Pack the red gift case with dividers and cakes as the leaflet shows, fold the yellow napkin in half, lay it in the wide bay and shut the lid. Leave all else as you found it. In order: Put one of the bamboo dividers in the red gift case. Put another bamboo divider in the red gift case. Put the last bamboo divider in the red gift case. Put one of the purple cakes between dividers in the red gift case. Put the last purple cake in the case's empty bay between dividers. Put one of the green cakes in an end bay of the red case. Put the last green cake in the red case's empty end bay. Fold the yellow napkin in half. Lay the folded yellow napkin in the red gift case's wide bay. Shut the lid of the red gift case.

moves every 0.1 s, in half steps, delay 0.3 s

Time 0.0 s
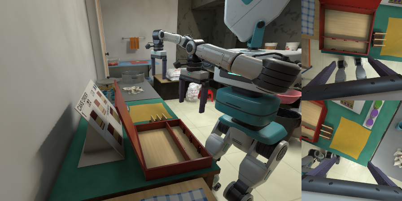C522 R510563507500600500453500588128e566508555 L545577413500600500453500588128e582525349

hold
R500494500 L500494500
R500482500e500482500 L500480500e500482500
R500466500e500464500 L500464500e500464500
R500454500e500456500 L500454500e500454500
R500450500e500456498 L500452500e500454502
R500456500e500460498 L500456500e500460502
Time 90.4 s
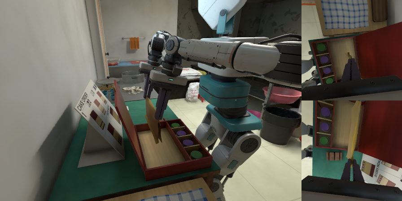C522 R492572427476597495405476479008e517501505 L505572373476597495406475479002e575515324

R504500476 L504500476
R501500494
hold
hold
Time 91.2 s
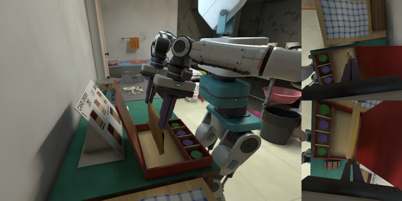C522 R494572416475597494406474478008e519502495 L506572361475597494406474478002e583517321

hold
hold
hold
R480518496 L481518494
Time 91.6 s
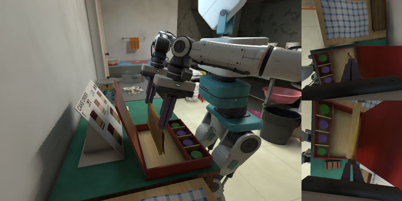C522 R494572416475597494406474478008e519502495 L506572361475597494406474478002e583517321

R465540492 L463538491
R463556489 L461556491
R471560493 L473562493
R490564498500500500500 L492564499500500500500
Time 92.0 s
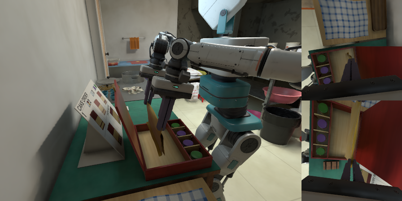C522 R490576415475597494406475478008e518505493 L502576361475597494406475478002e580518321

R510566502500500498500e496528497 L510566502500500498500
R528564505501500494500e496526497 L526564505503500496500
R537560509501500492500e496528501 L537560509503500492500
R543556510502500490500e497526506 L543556510502502490500
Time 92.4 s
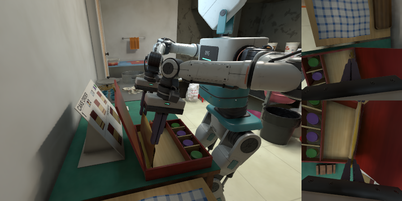C522 R487591415476597495406476478008e517513491 L500591360477597494405476478002e578521322

R545554512502500490500 L545554510502500490500e509508497
R550548513502500488500 L550548513502500488500e509504497
R552542513502500486500 L552542513502500488500e511504496
R549536513504500489500 L549534511504500489500
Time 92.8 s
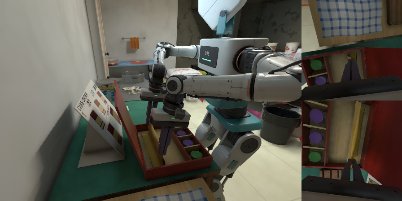C522 R496604417483598496404482478008e517518492 L509604362483598496404482478002e581524321

R539526509503500492517 L541526509504500491524
R524514504501500494500 L523514506
L506504501
R500498502 L500500500
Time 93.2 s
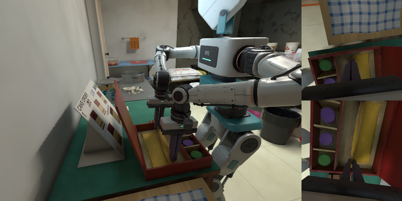C522 R507612419490600498403490477008e516523492 L520612364491600498403491478002e583525321

hold
hold
hold
hold
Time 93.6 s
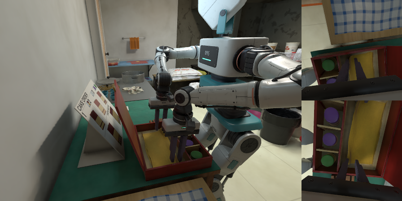C522 R508612420492600498403492477025e516523493 L520612365491600498403491478026e583526321

hold
R500500498
R502502498
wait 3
R500468500 L500470500
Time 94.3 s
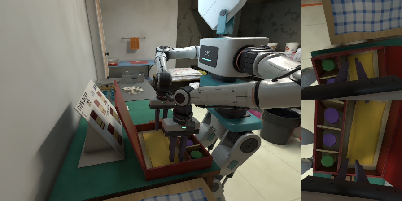C522 R508612419492600498403492477025e516523493 L520612365491600498403491478026e583526321

R500434502500500500535 L500438500
R500412510 L496418501
R497410526500500498500 L489408504500500502503
R494428566503500494500e491456563 L474398508
R493452604503500494500e489466598 L459390511497500504500
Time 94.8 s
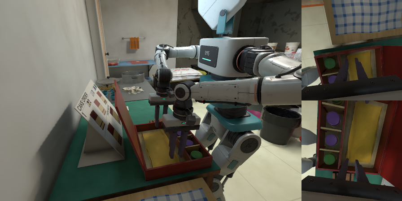C522 R508603420492600498403491477025e516517495 L520603365491600498403491478026e585523320

R490472624501500494500e493478619 L446390517497500504500
R491486628501500492500e502488624 L438394519499500504503
R492500625e510500614 L429400520499500504500
R492512612503500494500e516506602 L423404521497500504500e432452537
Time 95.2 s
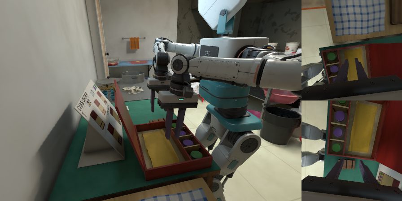C522 R507588437494600499403494477060e514509516 L513580367488599497403488478028e578517322

R495528582503500494500 L421408522497500506500
R497536548 L419410522499500506500
R498526520502500498500 L417410522499500506500
L417412524499500506500
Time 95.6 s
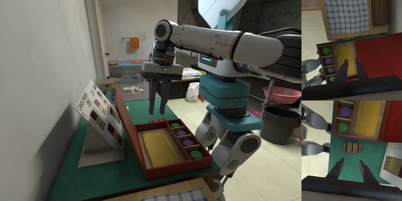C522 R505589463498600499403498478060e517510538 L497557371486599497404485478029e563507330

L414426525497500506500
L415446523497500506500
L430480518
L452510510499500504500
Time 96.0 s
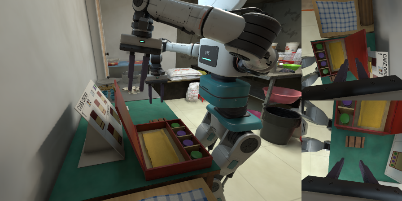C522 R505593467499600500403499477060e517512540 L479537377483598497404482478029e549497345

L473516503
L492506501499498504500
hold
hold
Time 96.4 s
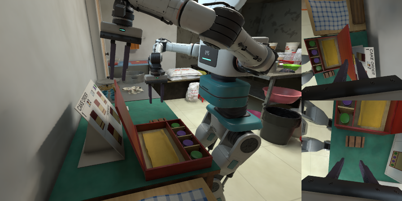C522 R505593467500600500403500478060e517512540 L466534381481598496404481478029e542496355

L496522497
L494542497500500500491
L508536499501500496500
L528518505501500494489
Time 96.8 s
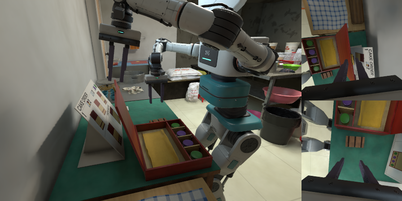C522 R505593467499600500403500478060e517512540 L465535381480598495405479478029e542497354

L549502513501500492500
L562494515504500489500e522490480
L574494517508500487500e527494472
L582496519515502486500
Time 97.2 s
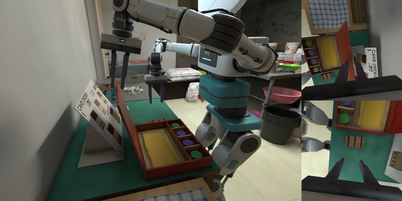C522 R505593467500600500403500478060e517512540 L469541382482598496404482478018e544499350

L584502521524502488500
L580508518532502492521
L570516517534500494500
L560524515534500494532
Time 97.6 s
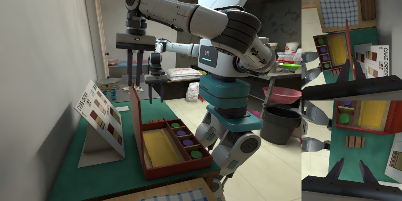C522 R505593467500600500403500478060e517512540 L486540386491600504403492478018e552500342

L556532514534500492500
L556542514534500492540
L554560514533498496500
R496504499500500498500 L554578514533498500504
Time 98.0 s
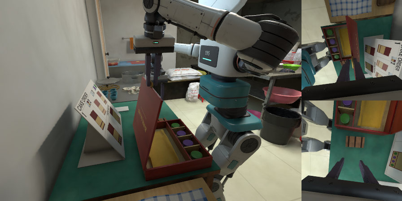C522 R505593467499600500403499478060e517512540 L502541389494595529403501477028e564508330

L558560517536500504500
L566544516535498508500
L564552516535498508500
L559562513533498508500
